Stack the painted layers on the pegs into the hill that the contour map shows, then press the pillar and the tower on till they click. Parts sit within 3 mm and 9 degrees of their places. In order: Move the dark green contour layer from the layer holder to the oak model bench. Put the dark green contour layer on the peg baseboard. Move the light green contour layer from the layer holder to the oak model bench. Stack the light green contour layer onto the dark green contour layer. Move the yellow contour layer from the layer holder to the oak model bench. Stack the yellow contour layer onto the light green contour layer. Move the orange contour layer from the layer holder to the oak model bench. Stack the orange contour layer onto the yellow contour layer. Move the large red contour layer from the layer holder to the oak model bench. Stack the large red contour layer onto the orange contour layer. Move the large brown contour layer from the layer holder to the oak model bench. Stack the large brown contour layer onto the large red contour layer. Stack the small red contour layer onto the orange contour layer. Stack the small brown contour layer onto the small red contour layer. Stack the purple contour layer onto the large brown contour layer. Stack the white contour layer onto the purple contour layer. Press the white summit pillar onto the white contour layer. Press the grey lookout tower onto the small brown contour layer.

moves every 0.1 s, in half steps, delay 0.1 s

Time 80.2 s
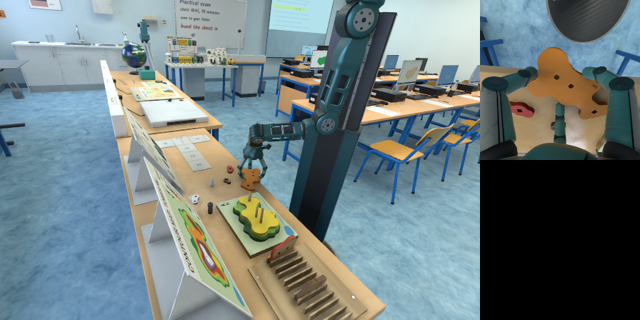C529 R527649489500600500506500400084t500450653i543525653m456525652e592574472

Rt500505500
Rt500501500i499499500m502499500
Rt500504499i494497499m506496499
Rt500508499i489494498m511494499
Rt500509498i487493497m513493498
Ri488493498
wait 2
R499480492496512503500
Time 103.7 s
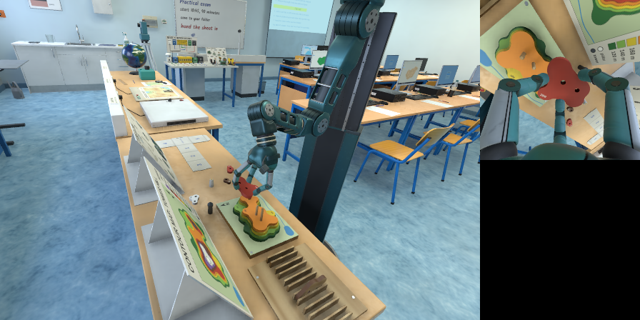C529 R520614409472596497425480563055t500471652i536521652m469518652e576571458

R545524466496536469500i490496498m509498498
R536526474499530476500i490496498m509498498
R527522481500522482500i490496498m509498498
R513512490499512490500i490496498m509498498
Ri490496498m509498498
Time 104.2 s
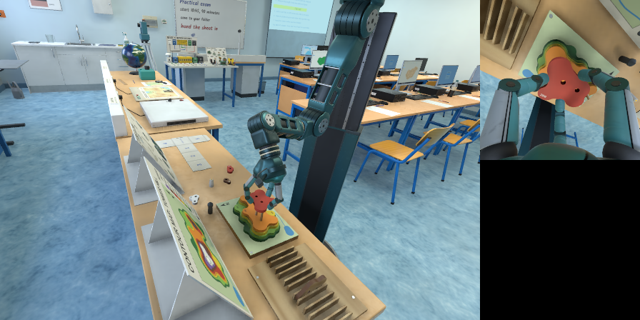C529 R532619401498600501446498584055t500471652i536521652m469518652e575570456

R500500500i490496498m509498498
Rt500504499i490496498m509498498
Ri490496498m509498498
R502500500i490496498m509498498
R502502498498498500500i490496498m509498498
R502506498i489496498m509498498
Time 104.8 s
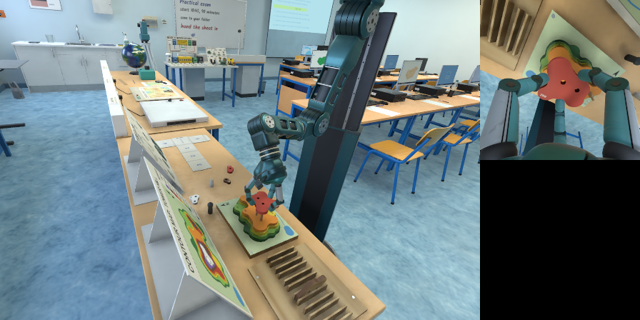C529 R533620400500600500447500585055t500471652i536521652m469518652e575570456

R500508500i489496498m509498498
R500512500i489496498m509498498
R500518500i490496498m509498498
R500528500i490496498m509498498
R500536500i490496498m509498498
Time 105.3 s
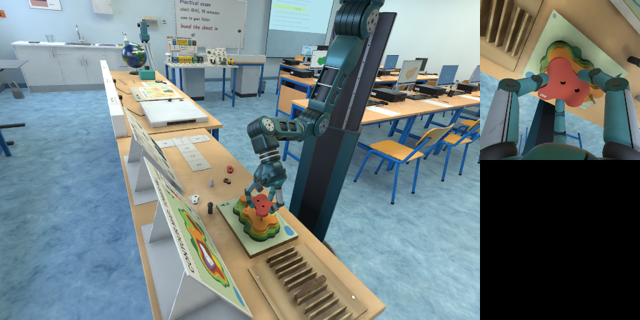C529 R533623400500600499447500584055t500471652i536521652m469518652e576570456

R500542500i490496498m509498498
R502542500i490496498m509498498
R500534500i490496498m509498498
R500524502i490496498m509498498
R500512502i490496498m509498498
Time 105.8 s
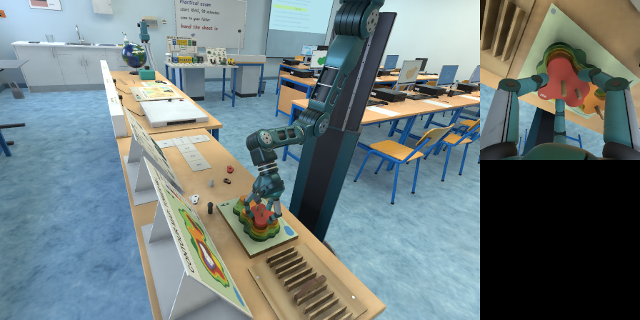C529 R533633400500600500446500584055t500471652i536521652m469518652e575570456

R502504500i490496498m509498498
Ri490496498m509498498
Ri490497498m509498498
Rt500503499i493497499m507499499
Rt500501500i498499500m502500500
Rt500499500i501500500m499500500
Rt500499500i501501500m499501500
Rt500498500i501501500m498501500
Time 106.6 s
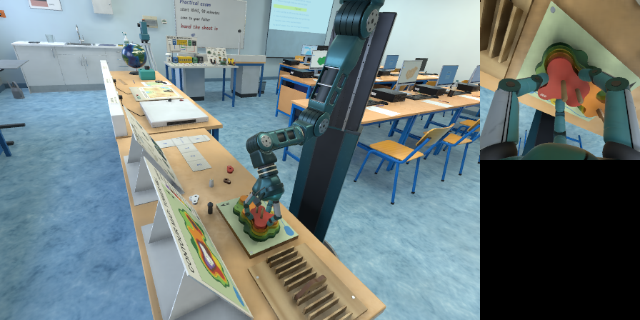C529 R533635400500600499447500585058t500470652i538522653m468518652e576570456

Rt500497500i502501500m497502500
Rt500492500i504503500m495503500
Rt500484500i509505500m490506500
hold
Rt500490500i504502500m495503501
Ri499500500
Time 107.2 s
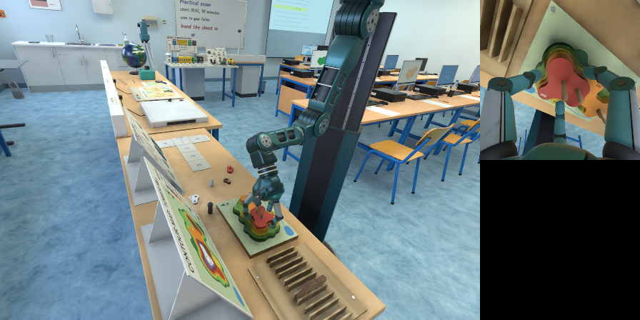C529 R533635400500600499447500585080t500455653i546526653m459524652e576570456

Ri497498500
Ri496498500
hold
Ri498499500
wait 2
R500488498
R503476494502500500500
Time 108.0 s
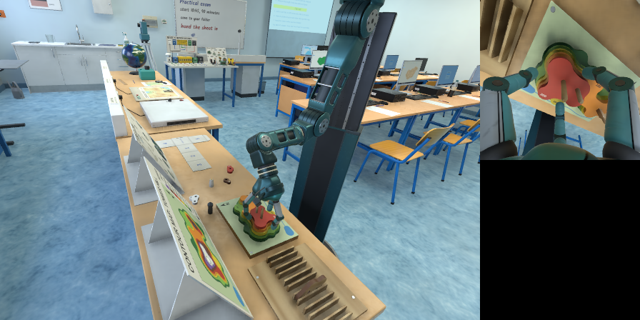C529 R533635400500600499447500585081t500451653i543525653m458524653e576570456

R510472483
R516472470502500498500t500503500i498499500m502499500
R524474459t500508500i493496500m507496500
R529476449503500496500t500512500i490494500m510494500
R534480442t500512500i489494500m511494500
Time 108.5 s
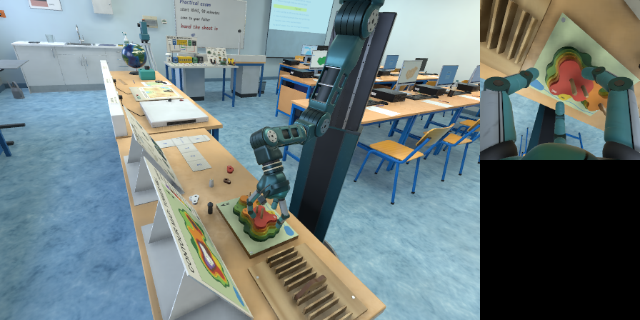C529 R537628394500600501446499584077t500454653i541524653m459523653e576570453

R536486438502502498500t500512500i489494500m511494500
R539492437500502498500t500512500i489494500m511493500
R543496437t500503499i496498499m504498499
R543500437t500507498i492495497m509495497
R542504439498502500500t500502500i497498500m503498500
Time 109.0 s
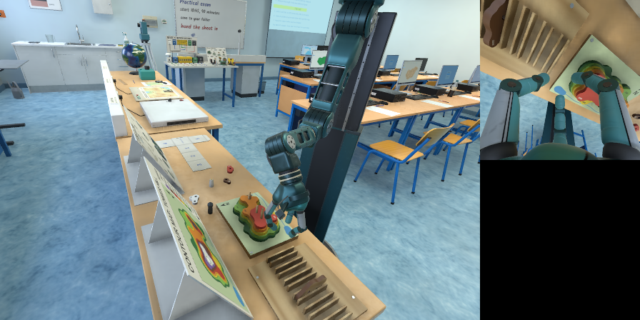C529 R547625378502600503447499585042t500472653i526515653m475515653e576567444

R540508441498504500500t500504500i496498499m504497499
R539510447t500499501i501501501m499500501
R537510450498502500500t500501500i499499500m502499500
R532512456498504502500t500499501i500500501m499501501
R529514461
